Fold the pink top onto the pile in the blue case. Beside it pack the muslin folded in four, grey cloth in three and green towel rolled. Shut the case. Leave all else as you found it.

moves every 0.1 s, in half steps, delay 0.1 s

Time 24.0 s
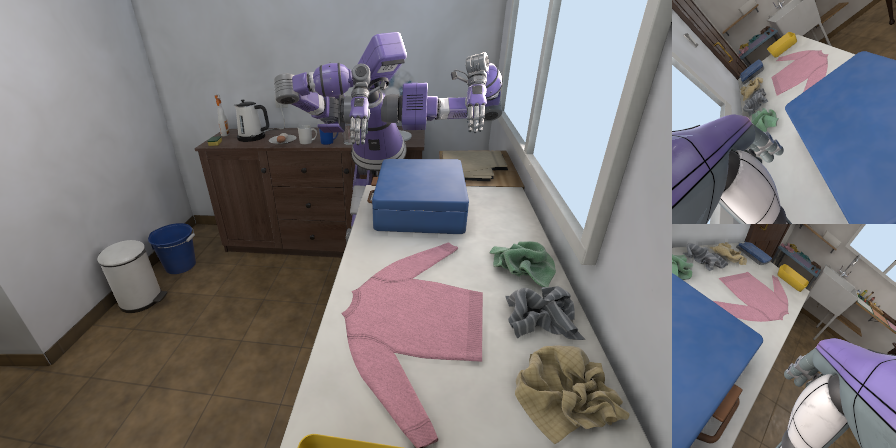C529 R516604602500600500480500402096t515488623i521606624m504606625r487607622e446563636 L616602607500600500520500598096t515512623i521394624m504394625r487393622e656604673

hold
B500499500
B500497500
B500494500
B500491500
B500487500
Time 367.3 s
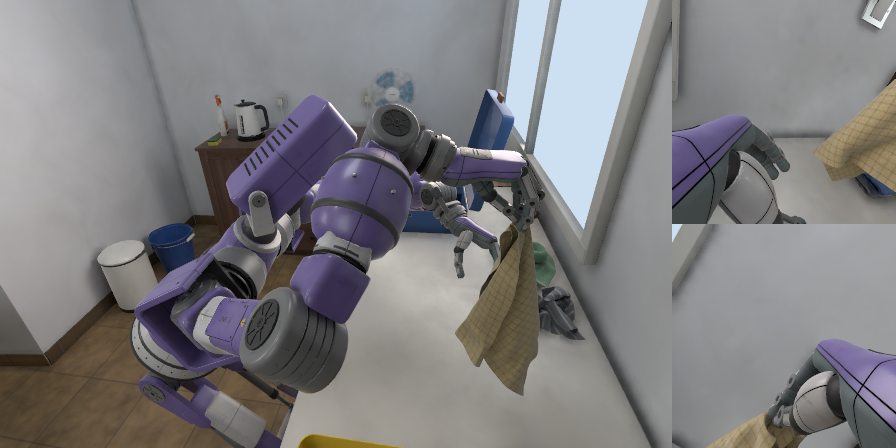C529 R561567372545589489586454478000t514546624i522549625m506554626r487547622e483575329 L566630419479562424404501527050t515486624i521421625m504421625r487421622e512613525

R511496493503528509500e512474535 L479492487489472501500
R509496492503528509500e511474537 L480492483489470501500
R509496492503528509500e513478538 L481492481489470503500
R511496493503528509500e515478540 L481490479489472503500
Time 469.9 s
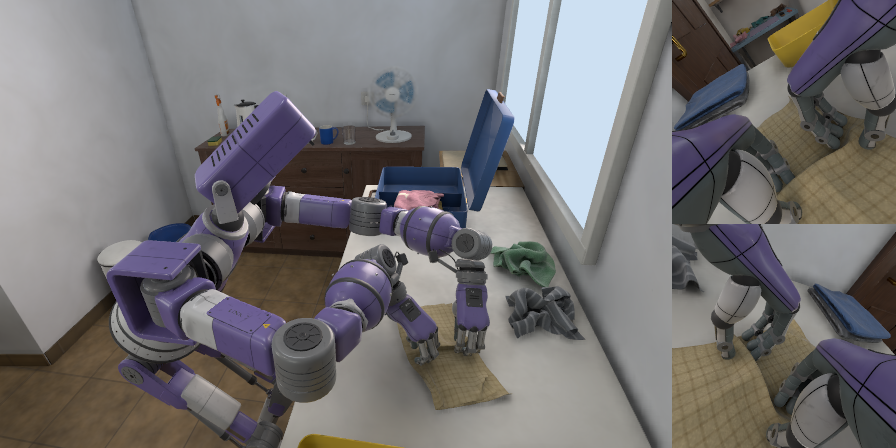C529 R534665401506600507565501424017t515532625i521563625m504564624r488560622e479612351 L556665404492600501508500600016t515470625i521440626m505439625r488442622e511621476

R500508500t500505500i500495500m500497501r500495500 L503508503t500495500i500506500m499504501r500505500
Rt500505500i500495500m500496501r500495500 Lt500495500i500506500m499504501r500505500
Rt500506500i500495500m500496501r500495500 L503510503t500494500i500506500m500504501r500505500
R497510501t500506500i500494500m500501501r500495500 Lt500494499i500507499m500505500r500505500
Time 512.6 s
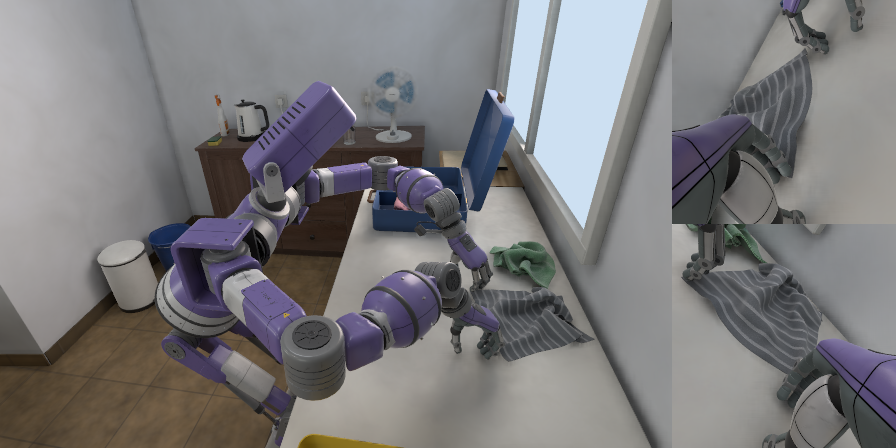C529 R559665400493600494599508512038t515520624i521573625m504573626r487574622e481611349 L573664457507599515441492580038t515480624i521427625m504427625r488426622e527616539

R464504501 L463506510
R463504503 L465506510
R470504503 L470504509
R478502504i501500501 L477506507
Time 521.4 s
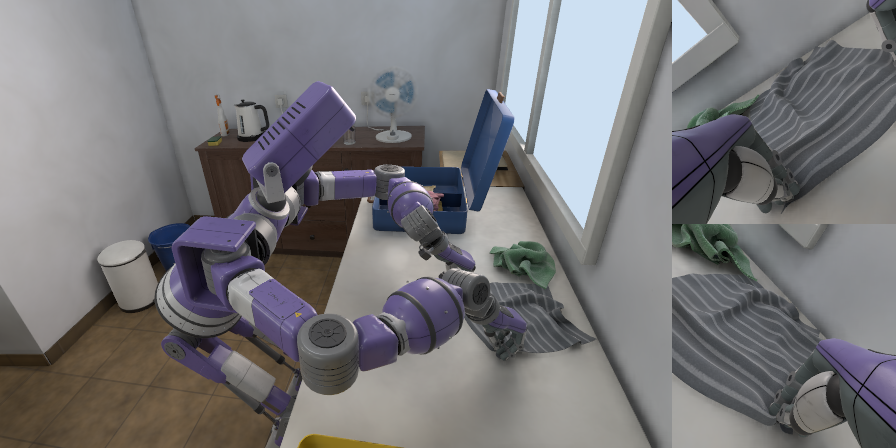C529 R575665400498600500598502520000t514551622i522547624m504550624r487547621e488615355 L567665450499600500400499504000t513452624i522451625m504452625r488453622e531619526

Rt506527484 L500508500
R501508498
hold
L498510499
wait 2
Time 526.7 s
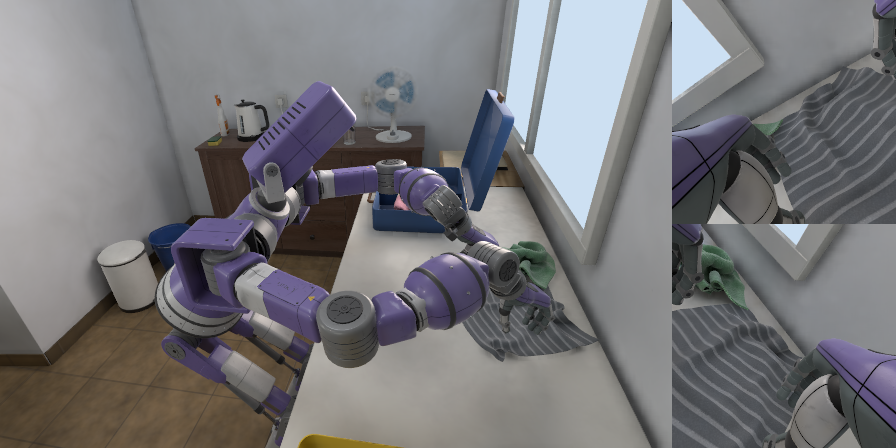C529 R586653403498600500596502528038t515520625i521573625m504574626r487573622e496610363 L580653450500600501400500499037t515479624i521427626m504427626r488426622e533613522

R506544502500502500500 L506544487
R505542504 L506540487
R503538503500502500500 L505536491500502500500
R503528503 L504528493
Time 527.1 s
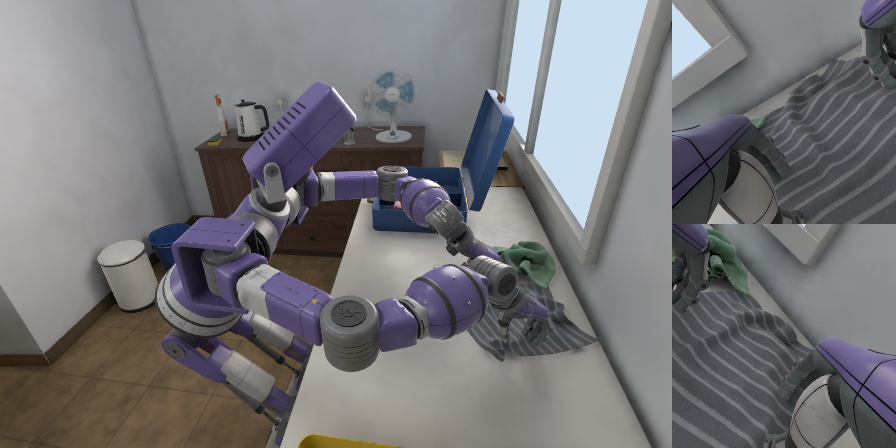C529 R587663403498600500597502526038t515520625i521573625m504574626r487573622e497614364 L582663447500600500400500502037t515479624i521427626m504427626r488426622e533618520

R501514503 L503516497498502499500
L501504498
R500500500
hold
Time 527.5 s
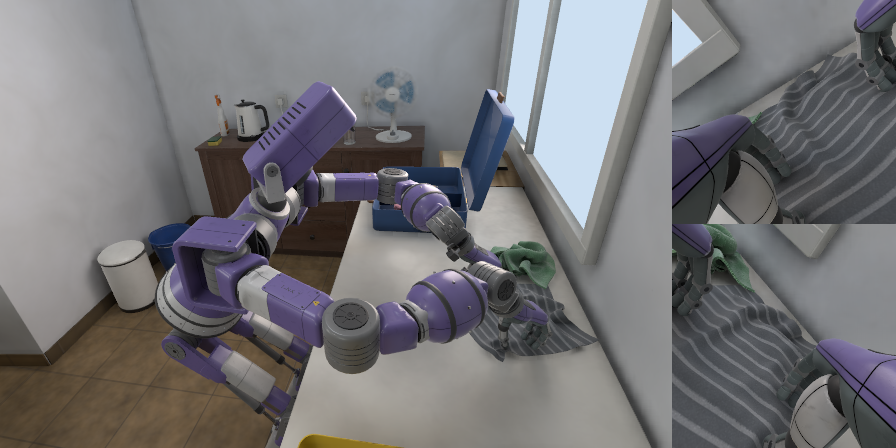C529 R587664404498600500597502526038t515520625i521573625m504574626r487573622e497615365 L582665447500600499400500503037t515479624i521427626m504427626r488426622e533619520

hold
R500504500 L500504500
R500506500 L500506500
R500508500 L500508500
R500508500 L500510500
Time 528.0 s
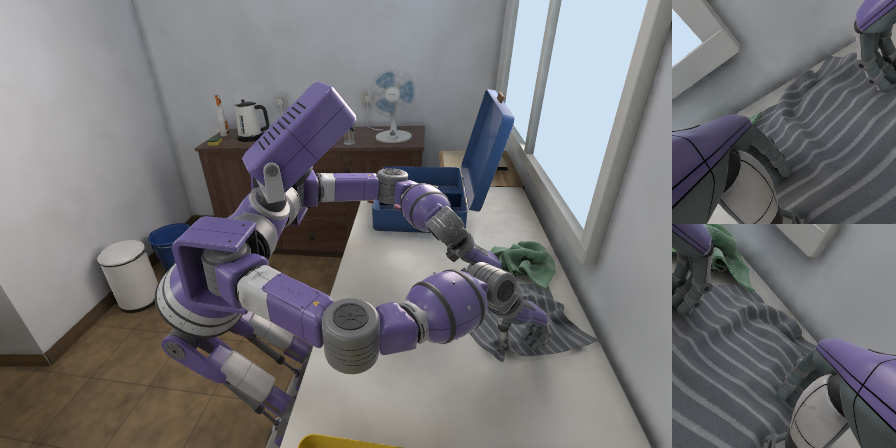C529 R587665404499600500597501526038t515520625i521573625m504573625r487573622e497616365 L582665447500600499400500502037t515480624i521427625m504427625r488426622e532620520

R500508500500500500500m501500500 Li501499500m499499500
R500510500
L500510500
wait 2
Rt500505500i500496500m500495500r500494500 Lt500495500i500504500m500504500r500506500
hold
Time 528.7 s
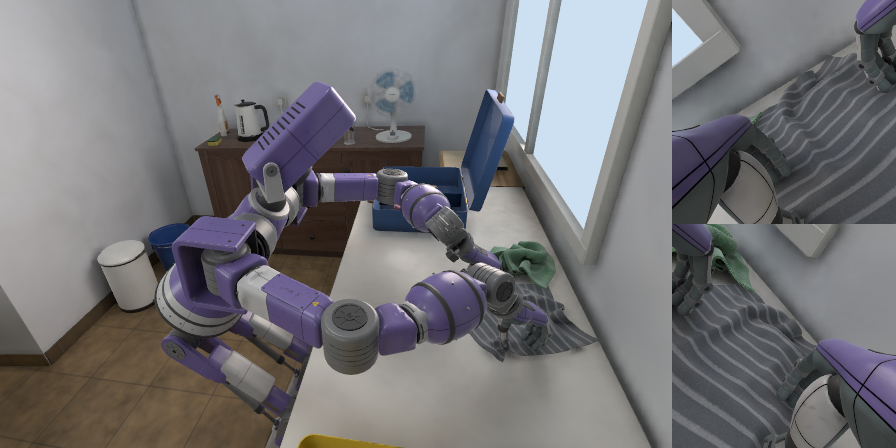C529 R587665403499600500597501526038t515520624i521573625m504573625r487573622e497616365 L582665447500600499400500502037t515480624i521427625m504427625r488427622e532620520

Rt500505500i500496500r500494500 Li500505500m500505500r500506500
Rt500505500i500496500m500496500r500494500 Lt501496500i500505500m500504500r500506500
Rt500505500i500496500m500496500r500494500 Lt501496500m500504500r500506500
Rt500505500i500496500m500496500r500494500 Lt501495500i500505500m500504500r500506500
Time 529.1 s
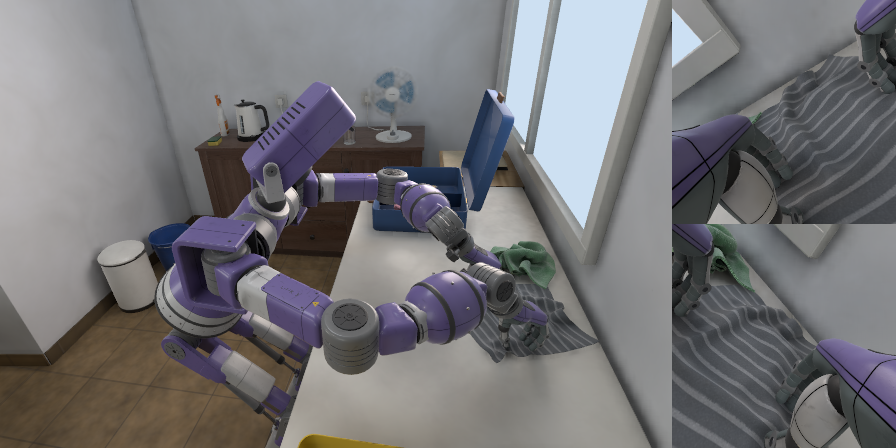C529 R587665404499600500597501526027t515525625i521567625m504567625r487564622e497616365 L582665447500600499400500502028t515476624i521433625m504433625r488435622e532620520

R501510498t500506500i500496500m500496500r500494499 L500510500502500501500t500495500i500505500m500504500r500506500
Ri500496500m500496500r500494499 Lt500495500i500505500m500504500r500506500
Rt500506499i500496500m500496500r500494500 Lt500495500i500505500m500504500r500506499
Rt500506499i500496500m500496500r501495500 Lt500494500i500505500m500505500r500506499
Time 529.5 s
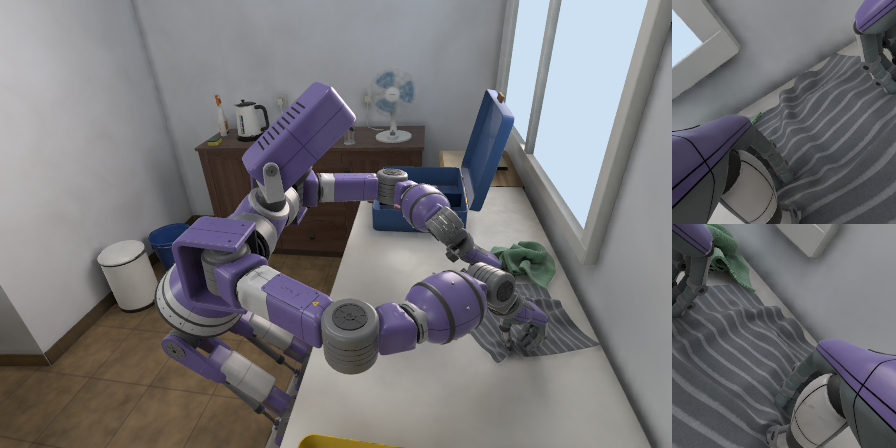C529 R587665403499600500597501526017t515530625i521562625m504562625r487557621e497616365 L582665447500600499400500502018t515472625i521439625m504438625r487443622e533620519

Rt500505500i500496500m500496500r501495500 Lt500494500i500505500m500505500r500506500
Rt500504500i500496500m500496500r500495500 Lt501493499i500505500m500505500
Rt500504500i500496500m500496500r500495500 Lt501492499i500505500m500505500r500505500
Rt500505500i500496500m500495500r500496500 Lt501493499i500506500m500505500
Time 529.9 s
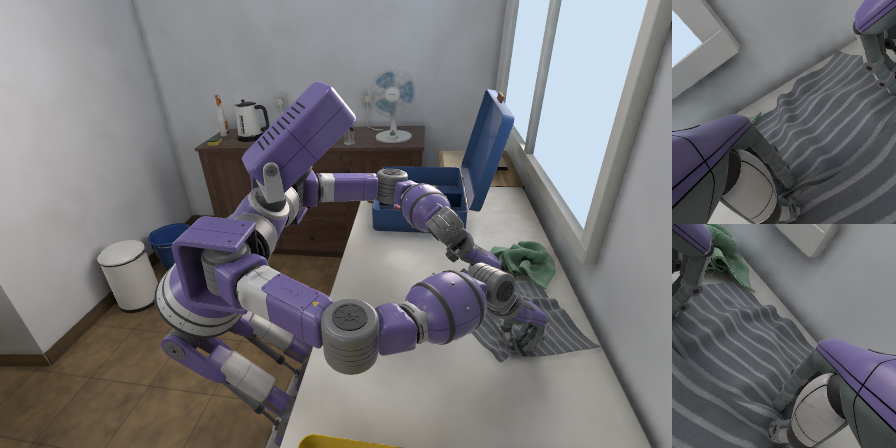C529 R587665403499600500597501526007t515535624i521557625m504557625r487550622e497616365 L582665447500600499400500502007t515467625i521445626m504444625r487450622e533620519

Rt500505500i500496500m499495500 Lt500494500i500506500m500505500
Rt500505500i500495500m500495500 Lt500494500i500507499m500505500
Rt500506500i500495500m500495500 Lt500498499m500506499
Rt500502499i500494499m500494499 Lt501489497i499507498m500503499
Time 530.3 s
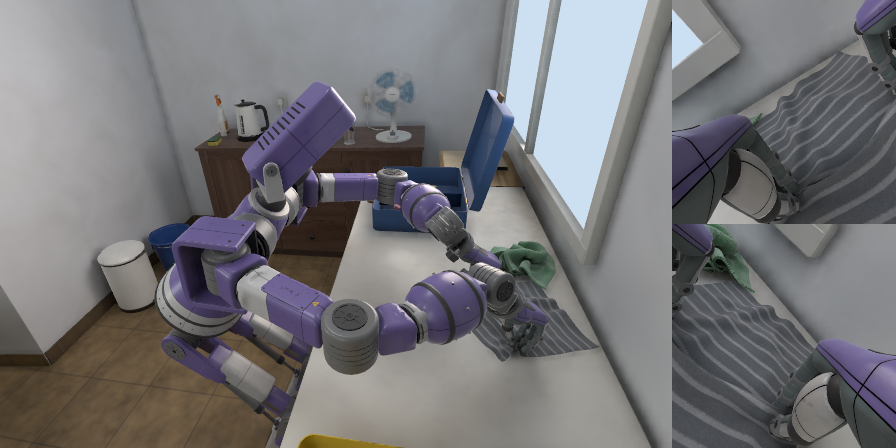C529 R587665403499600500597501526001t515538625i521554626m504552626r488547622e497616365 L582665447501600499400501502001t515465626i521448626m504448626r487453622e533620519

Rt500504499m500497499 L499510502t502475490i498514494m501507496
Rt501519493i499490496m501495497 Lt504462482i497521490m501509494
R498510499t503532486i498484492m501492495 Lt504461480i497523488m501510494
Rt505542479i498478489m501488493 L500510500
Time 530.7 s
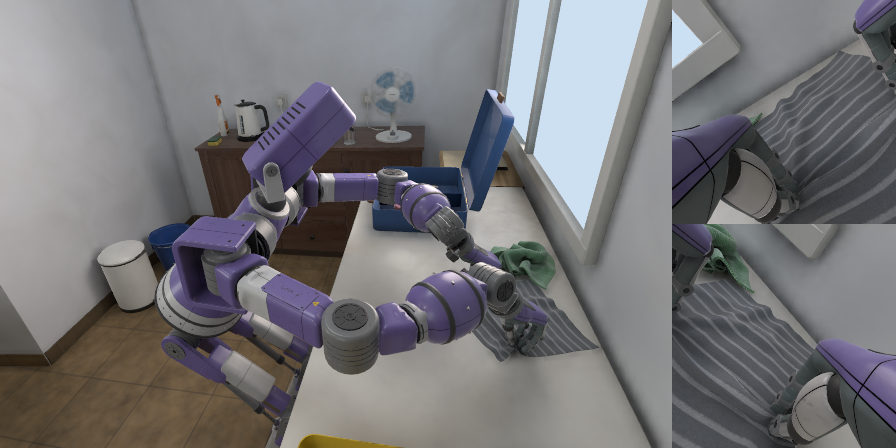C529 R587665403499600500597501526000t515537625i521551626m504552626r488547622e497616365 L582665447501600499400501503000t515461625i521449626m503451624r487453622e533620520

hold
Ri494480490
Ri497478489 L499510502
Rt505539479
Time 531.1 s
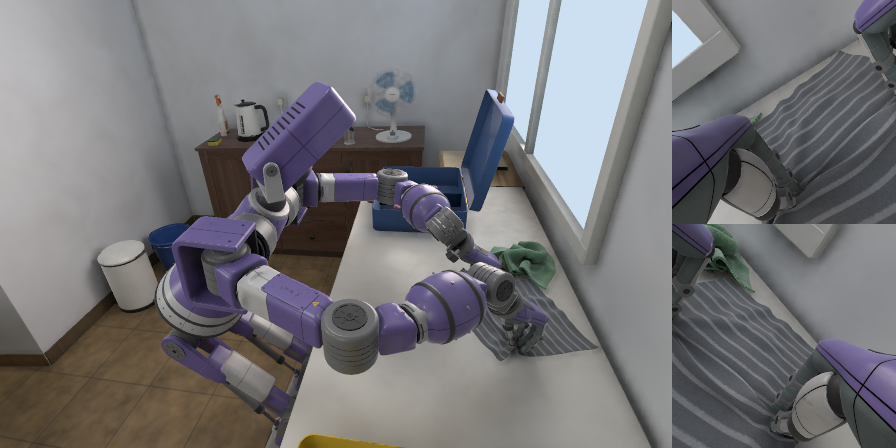C529 R587665404499600500597501526000t515539625i521552626m504552626r488547622e497616365 L582665447501600499400501503000t514459624i522450626m502451624r487453622e533620519

hold
hold
hold
hold
hold
L499512502
hold
L499510502
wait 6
R501488498 L499490502
R501466498499502502500 L499466502501500503500
R503448499 L500450500
R500448500 L500448500
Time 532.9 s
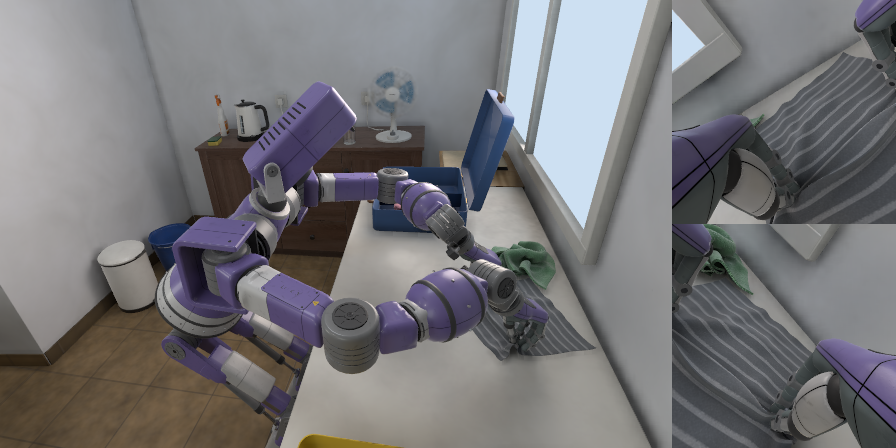C529 R587661403499600499597502525000t515541625i521552626m504550625r488547622e497613365 L582661447500600500400500503000t513457623i522452625m502450625r487453622e533617519

R500468500 L500468500
hold
hold
hold
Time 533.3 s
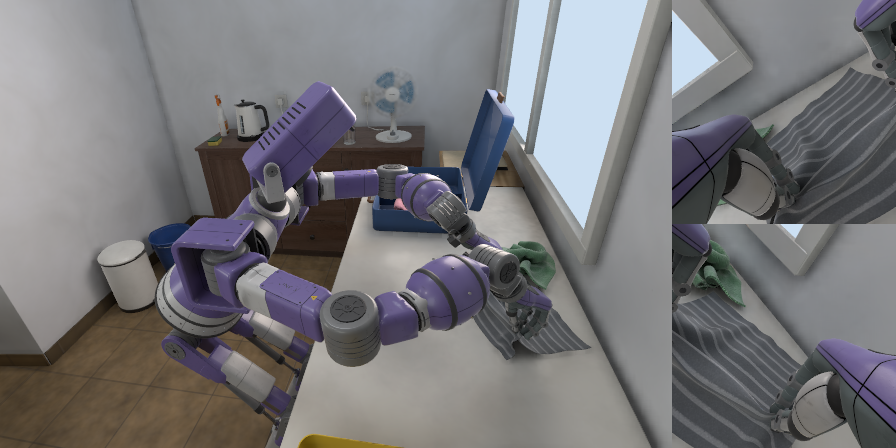C529 R587655403499600499597502525000t515541625i521552626m504550625r488547622e497611365 L582655447500600500400500503000t513457623i522452625m502450625r487453622e533615519

R500500500
L500500500
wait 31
R500484500 L500484500
R500466500501500496500 L500466500501500498500
R498448499502500494500 L498448499499500496500e501470498
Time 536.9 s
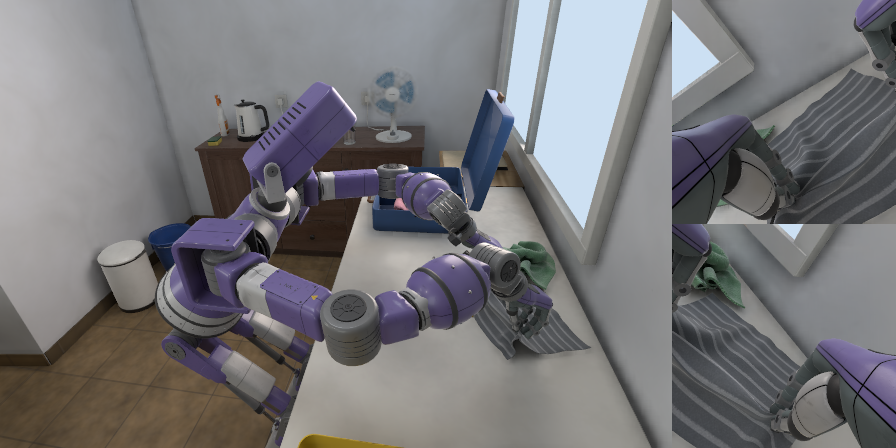C529 R587652403499600500597501525000t515541625i521552626m504550625r488547622e497610365 L582652447500600500400500502000t513457623i522452625m502450625r487453622e533614519

R497442497502500494500 L496442501500500494500e500466500
R496438499502500494500 L496438501e500466500
R496438499502500494500 L496438501501500496500
R494436498e493472496 L494438500501500496500
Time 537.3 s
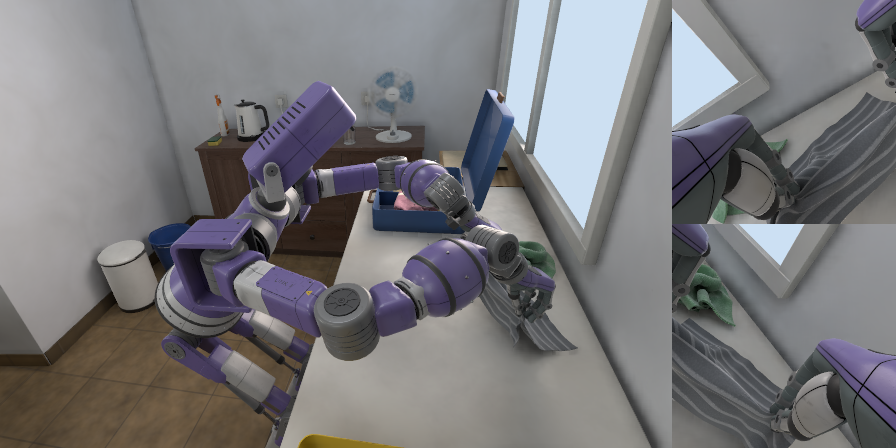C529 R587639403504600501597496525000t515541625i521552626m504550625r488547622e496605363 L582639447503600500400503502000t513457623i522452625m502450625r487453622e533607519

R492436498e490468497 L488436498
R484442497501500498500e493466496 L482440498
R478444497 L476442497
R470448495 L470448495
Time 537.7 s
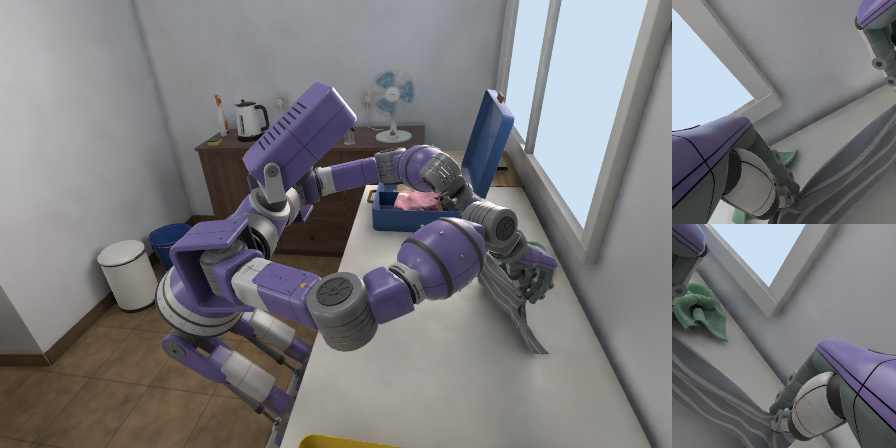C529 R584627403506600502597494525000t515541625i521552626m504550625r488547622e494599362 L578626446505600500400505503000t513457623i522452625m502450625r487453622e533600518

R464450493 L464452495500500500500
R460450494 L460452494
R460456494 L458454493
R464464493 L464464495e492464498
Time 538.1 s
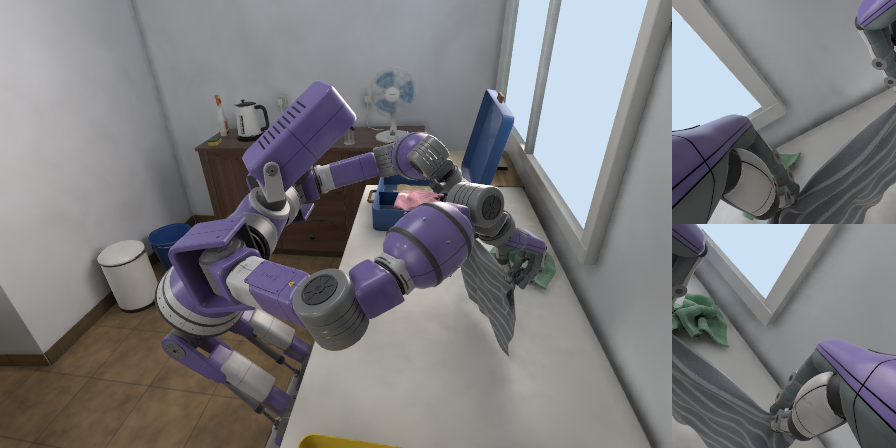C529 R576616401506600502597494525000t515541625i521552626m504550625r488547622e489595358 L570616445505600500400505503000t513457623i522452625m502450625r487453622e532595516

R472474495 L474476496e490462505
L485486500500500500500e492472506
R496496499 Le498492499
hold
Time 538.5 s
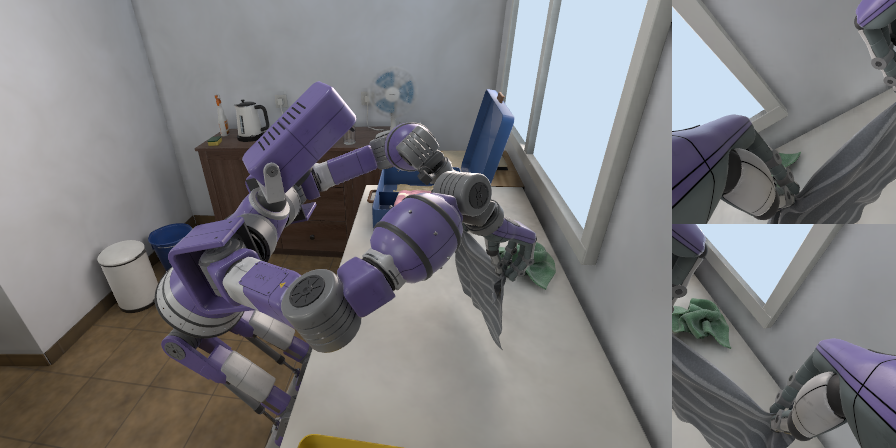C529 R572613401505600501597494525000t515541625i521552626m504550625r488547622e487594357 L566613445505600500400505503000t513457623i522452625m502450625r487453622e530590517

hold
R500500500
hold
hold
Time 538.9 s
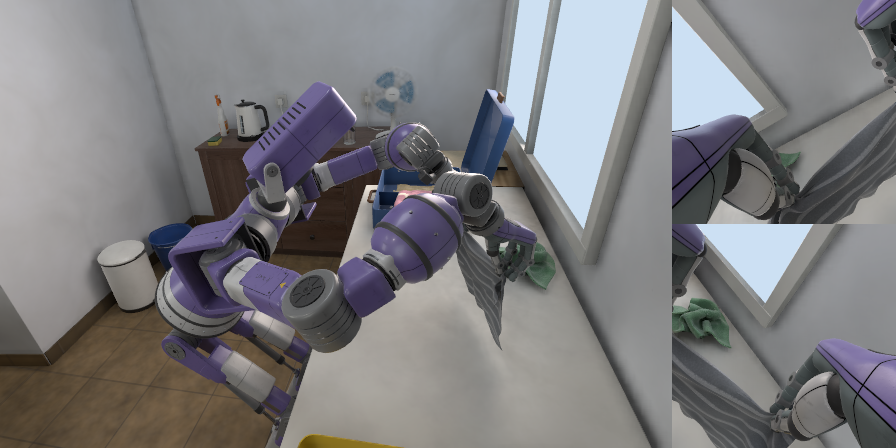C529 R572613401505600502597495525000t515541625i521552626m504550625r488547622e487594357 L566613445505600500400505503000t513457623i522452625m502450625r487453622e531590517

hold
hold
hold
hold
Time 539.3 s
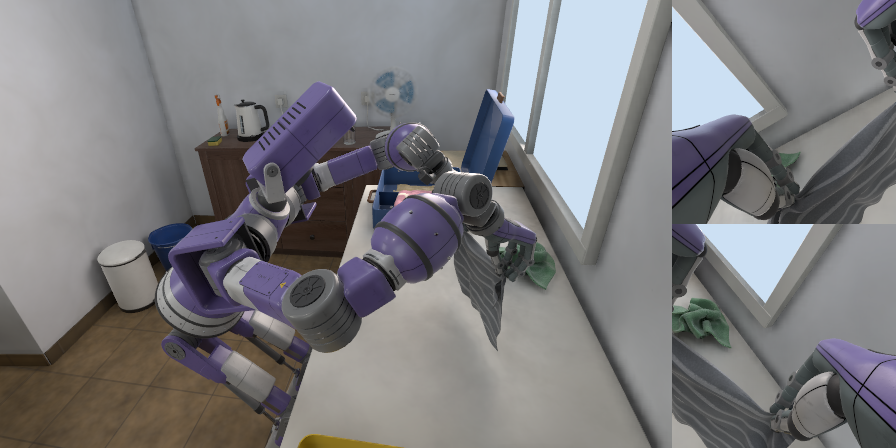C529 R572613401505600502597495525000t515541625i521552626m504550625r488547622e487594357 L566613445505600500400505503000t513457623i522452625m502450625r487453622e531590517

hold
hold
hold
hold
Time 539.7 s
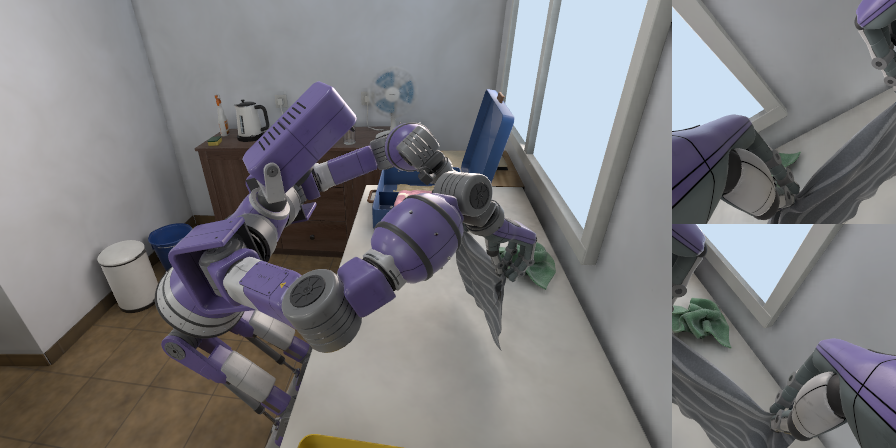C529 R572613401505600502597495525000t515541625i521552626m504550625r488547622e487594357 L566613445505600500400505503000t513457623i522452625m502450625r487453622e531590517

hold
hold
hold
hold
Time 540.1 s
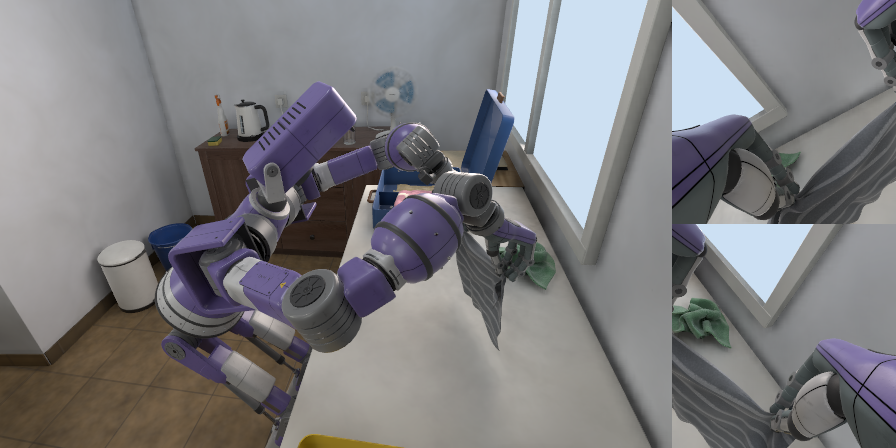C529 R572613401505600502597495525000t515541625i521552626m504550625r488547622e487594357 L566613445505600500400505503000t513457623i522452625m502450625r487453622e531590517

hold
hold
hold
hold
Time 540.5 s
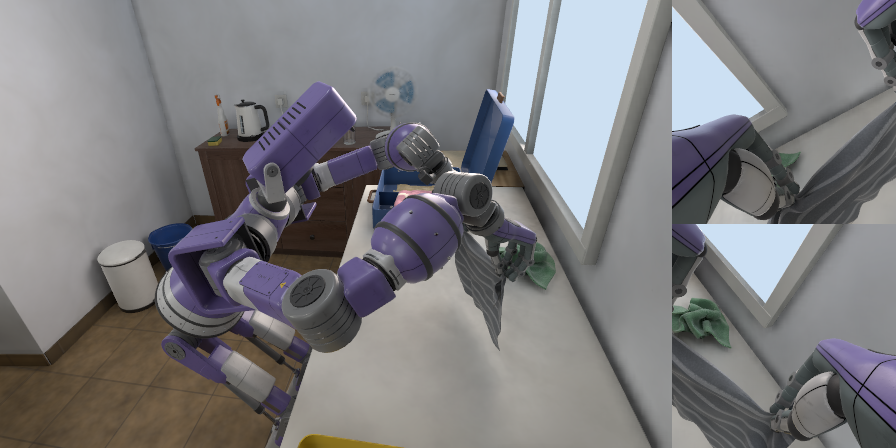C529 R572613401505600502597495525000t515541625i521552626m504550625r488547622e487594357 L566613445505600500400505503000t513457623i522452625m502450625r487453622e531590517

hold
hold
hold
hold
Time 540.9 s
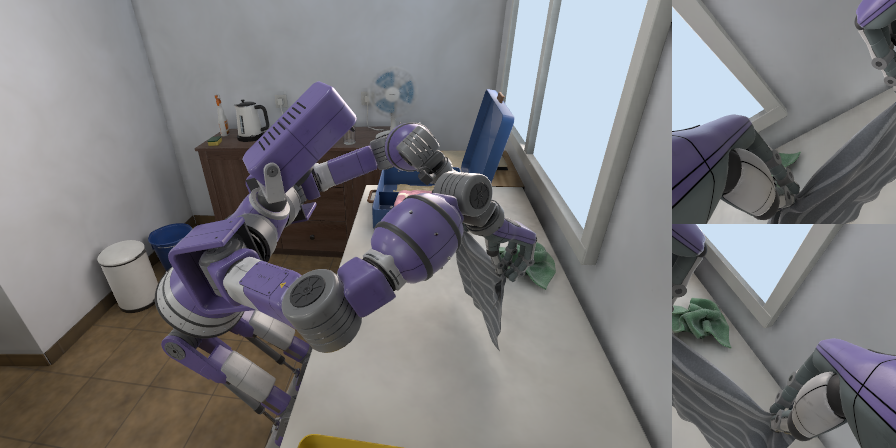C529 R572613401505600502597495525000t515541625i521552626m504550625r488547622e487594357 L566613445505600500400505503000t513457623i522452625m502450625r487453622e531590517

hold
hold
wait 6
R503492503500494500500 L494492500501494498500
R506486506501486498500 L487484502501488498500e493474496
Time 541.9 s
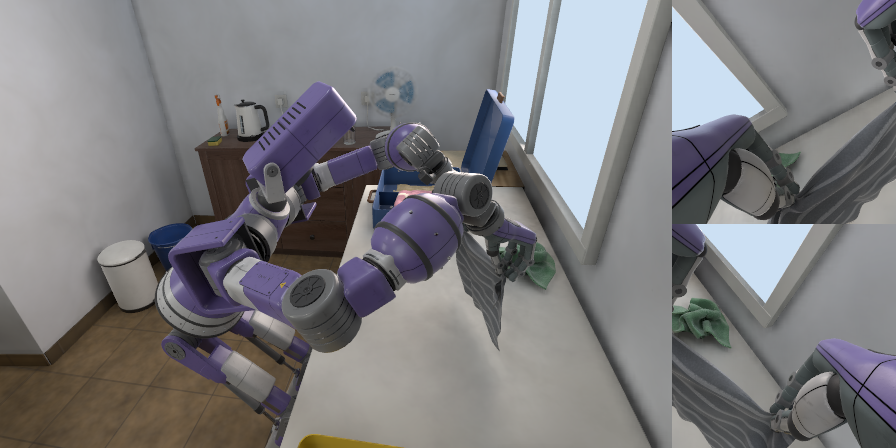C529 R572613401505600502597495525000t515541625i521552626m504550625r488547622e487594357 L566613445505600500400505502000t513457623i522452625m502450625r487453622e531590516

R508478507504480495500 L479478502501484496500e487458494
R508476509504478495500 L476476503501480496500e483452493
R509474511504476495500 L473472500501478496500e483454486
R512470514502474494500 L472468502500476494500e483456480
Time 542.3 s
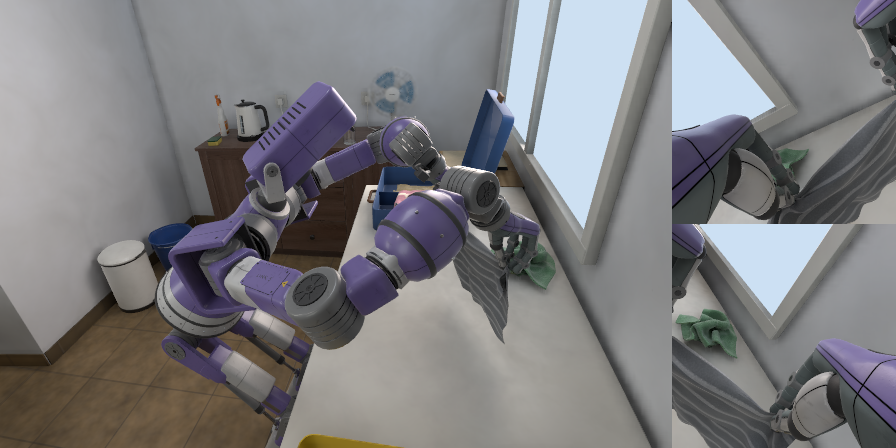C529 R574609403507600504592492538000t515541625i521552626m504550625r488547622e489593359 L562609445508600501401508490000t513457623i522452625m502450625r487453622e528581514

R512468514502474492500 L471468499502474494500e482456478
R510470516504474493500 L471470499501474496500e478452476
R508472515504474495500 L473472498501476496500e480460477
R508476515504476495500 L478476497501480496500e484472476
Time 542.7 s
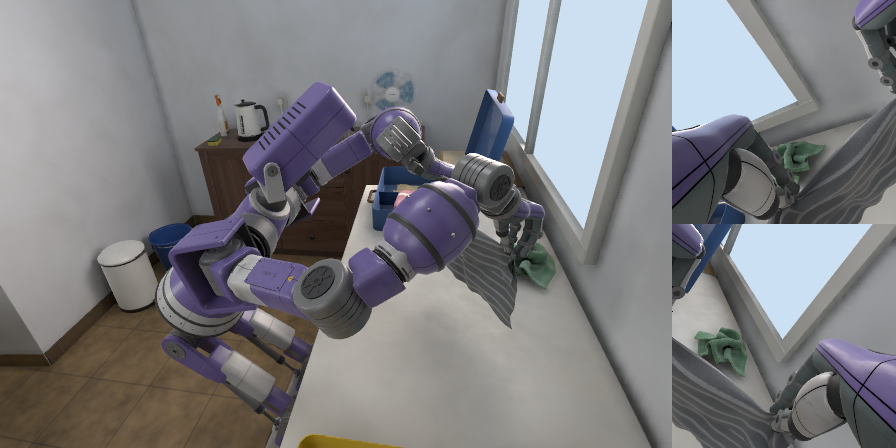C529 R576602406511599508582486555000t515541625i521552626m504550625r488547622e493592363 L556602445511599503405511472000t513457623i522451625m502450625r487453622e523572510

R508478513502480494500 L482478498501482496500e486476479
R507482511501484496500 L484480497501484496500e483474482
R502490507501492498500 L490488499e488482490
hold
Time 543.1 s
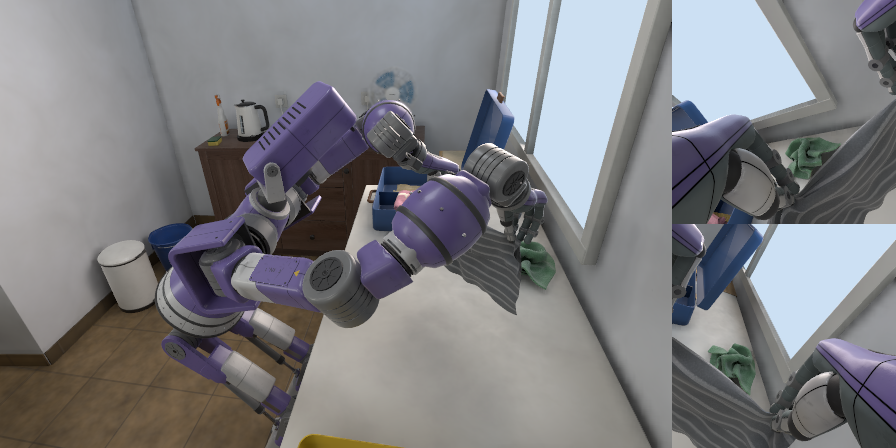C529 R578598409512599511574483565000t515541625i521551626m504550625r488547622e495591366 L552598445513599506409514461000t513457623i522451625m502450625r487453622e521567506

hold
hold
hold
B500500501
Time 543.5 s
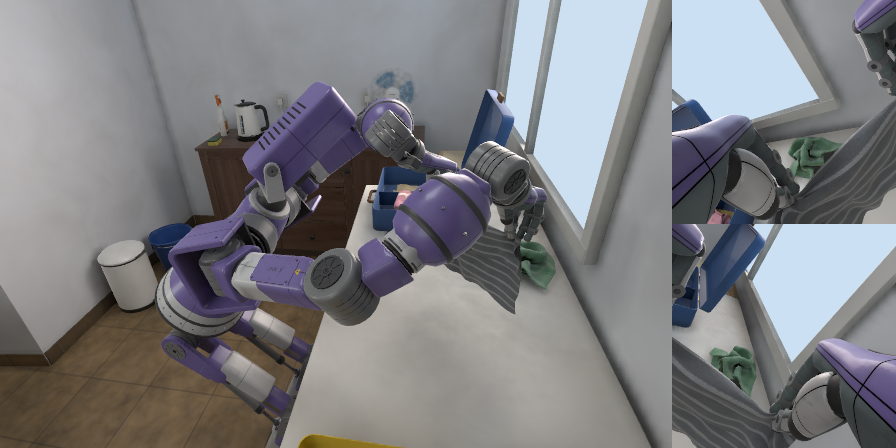C529 R578598409513599511574483565000t515541625i521551626m504550625r488547622e495591366 L552597445513599506409514461000t513457623i522451625m502450625r487453622e521567506

B499500508
B498501519
B498501532
R501498503 B497502544
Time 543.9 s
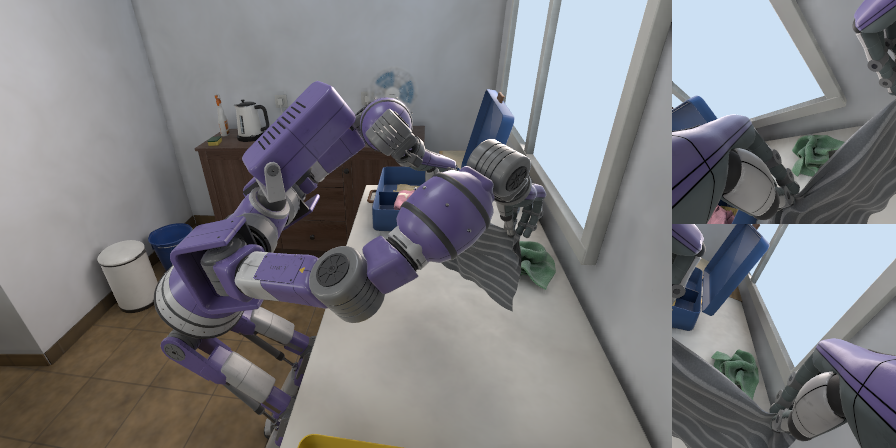C529 R580598417512599512571483569000t514541625i521551626m504550625r488547622e499591370 L552597451513599506411514456000t513457623i522451625m502450625r487453622e518567511

B496502554
B495502563
B494502570
B494503575
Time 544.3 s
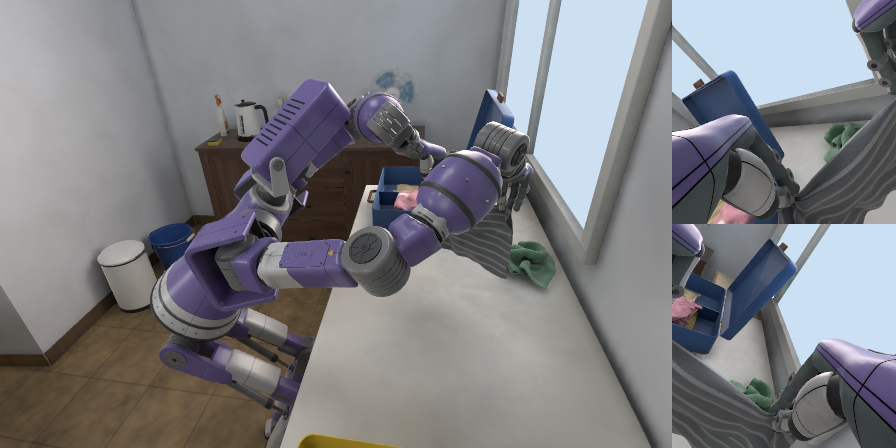C529 R584598446510599514557483580000t514541625i521551626m504550625r488547622e513591387 L551597476511599508420514441000t513457623i522451625m502450625r487453622e506567529

B494503578
B494503580
B494502579
B494502578
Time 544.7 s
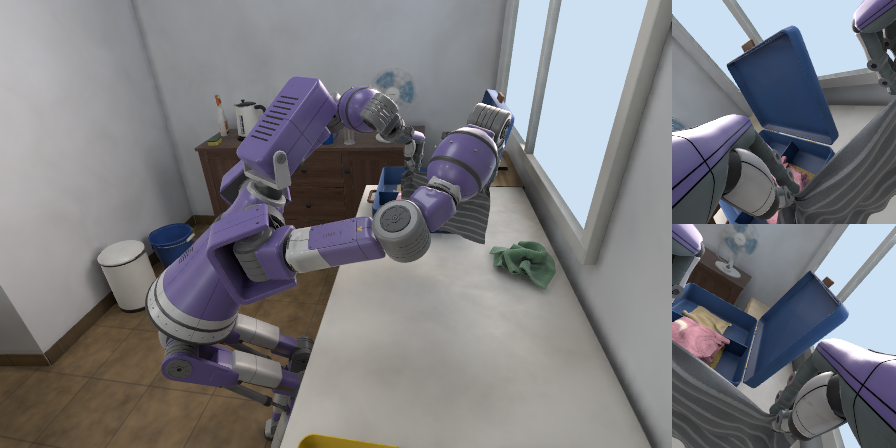C529 R582598486506599516537483591000t514541625i521551625m504550625r488547622e526591411 L543597506509599511436514425000t513457623i522452625m502450625r487453622e487567548

B494502572
B495503566
B496502557
Li496521489 B496502547
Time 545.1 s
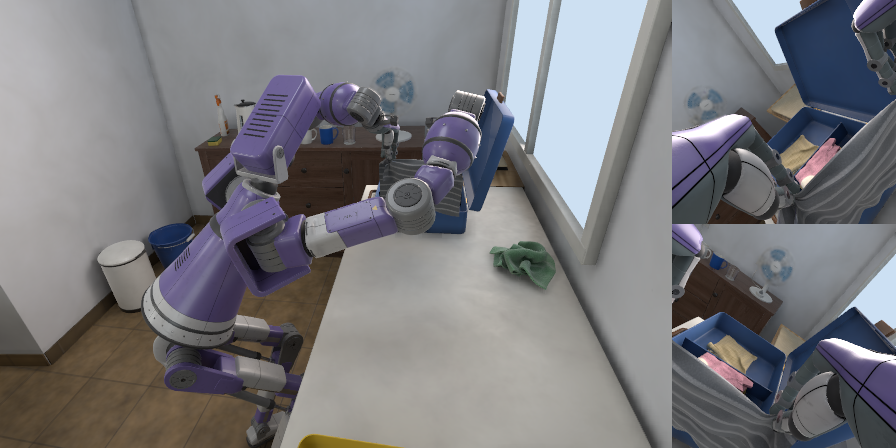C529 R574598514503599516521483596000t513541625i521551625m504551625r488547622e532591429 L532597528507599512450514414000t513457623i522452625m502450625r487453622e472567557

B497501537
B498501525
B499500512
B502502503
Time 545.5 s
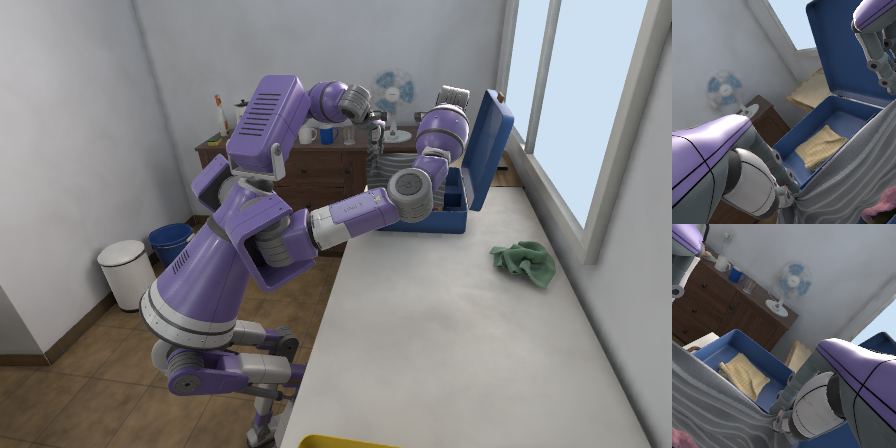C529 R567598530502599517511483598000t513541625i521551625m504551626r488547622e534591442 L524597539506599513459514410000t513457623i522452625m502450625r487453622e459567563

B507506500
B513512500
B519517500
B525522500
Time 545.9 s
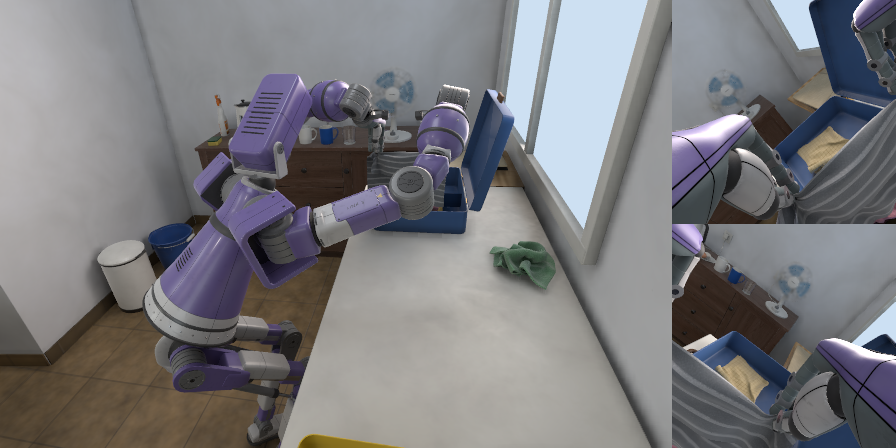C529 R569597535502599517511483598000t513541625i521551625m504551626r488547622e536591448 L526597545506599513459514410000t513457623i522452625m502450625r487453622e461567569

L501502503 B530526500
B535531500
B538534500
B541536501
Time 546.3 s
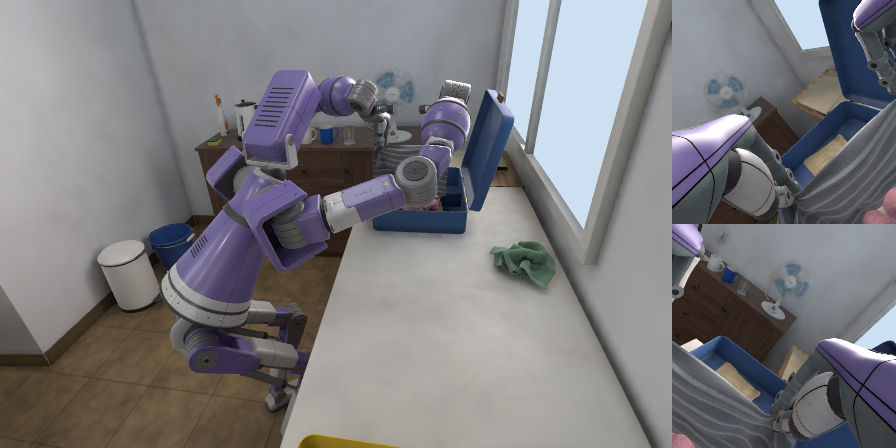C529 R575598553502599517511483598000t513541625i521551625m504551626r488547622e542591466 L532598562506599513459514410000t513457623i522452625m502450625r487453622e467567587

B543538501
B544539500
B542538500
B541536500
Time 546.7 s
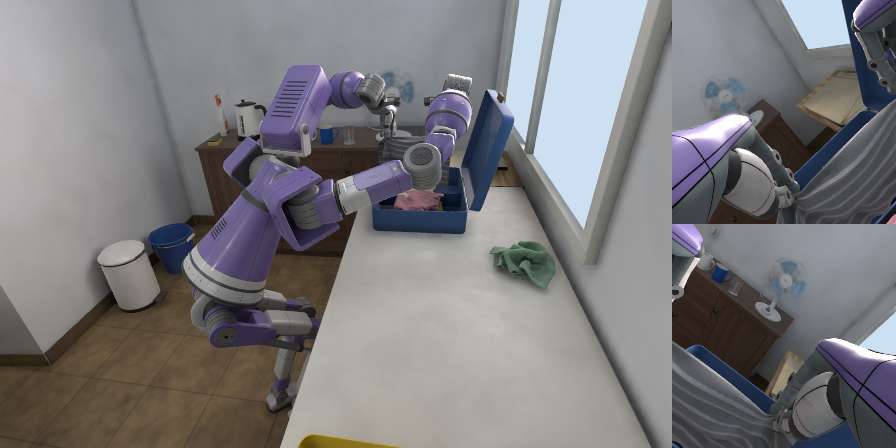C529 R583598576502599517511483598000t513541625i521551625m504551626r488547622e550591489 L540598585506599513459514410000t513457623i522452625m502450625r487453622e475567610

B538533500
B537532500
B532528500
B527524501
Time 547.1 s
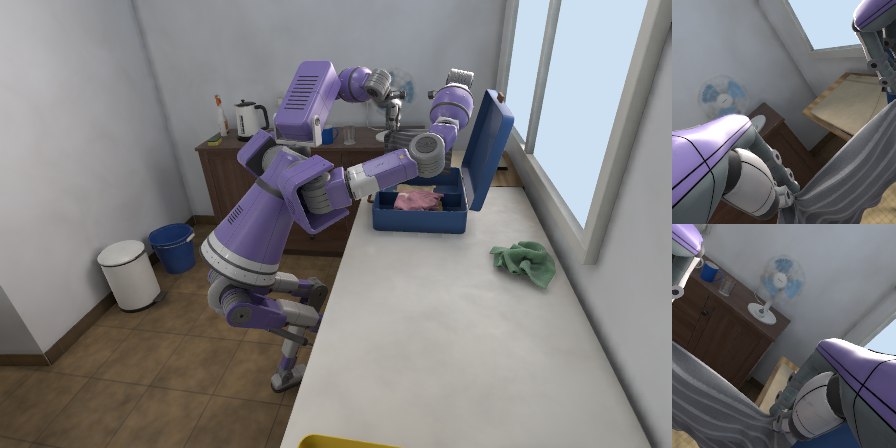C529 R590598595502599517511483598000t513541625i521551625m504551626r488547622e556591508 L547598605506599513459514410000t513457623i522452625m502450625r487453622e482567629

B521519501
B515514500
B509508500
hold
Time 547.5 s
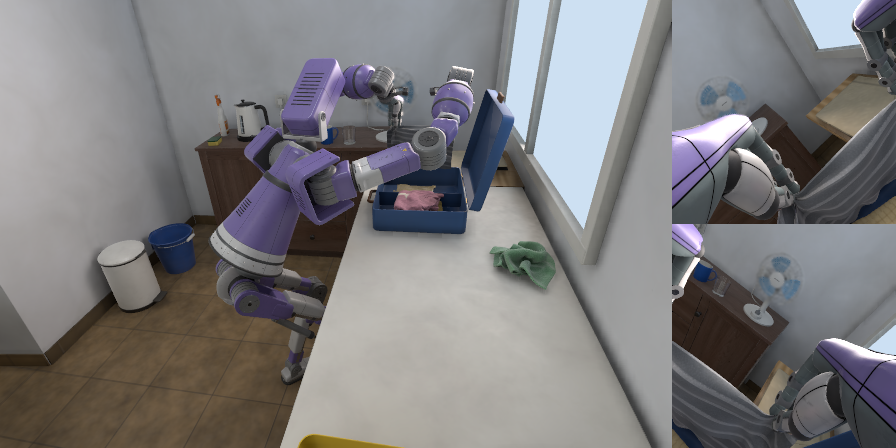C529 R592598604502599517511483598000t513541625i521551625m504551626r488547622e559591517 L549598614506599513459514410000t513457623i522452625m502450625r487453622e484567638

hold
hold
hold
hold
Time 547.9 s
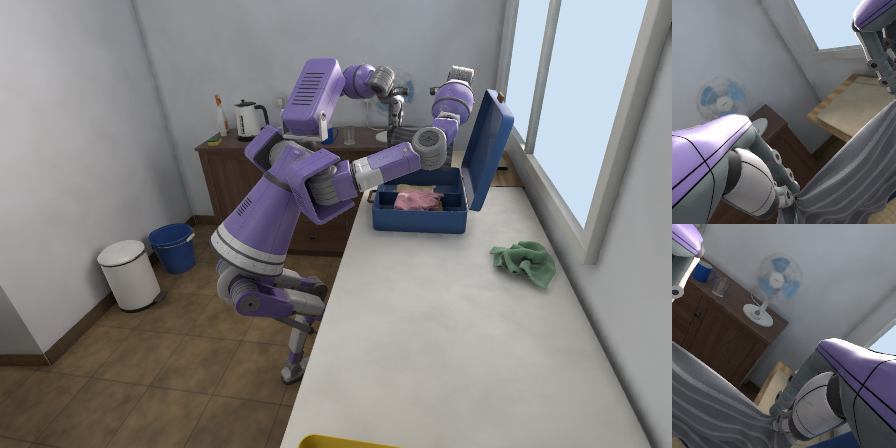C529 R592598604502599517511483598000t513541625i521551625m504551626r488547622e559591517 L549598613506599513459514410000t513457623i522452625m502450625r487453622e484567638

hold
hold
hold
hold
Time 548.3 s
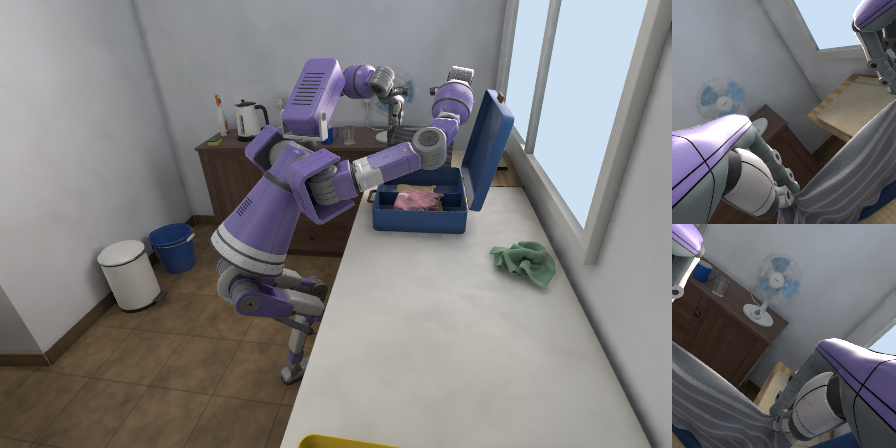C529 R592598604502599517511483598000t513541625i521551625m504551626r488547622e559591517 L549598613506599513459514410000t513457623i522452625m502450625r487453622e484567638

hold
hold
hold
hold
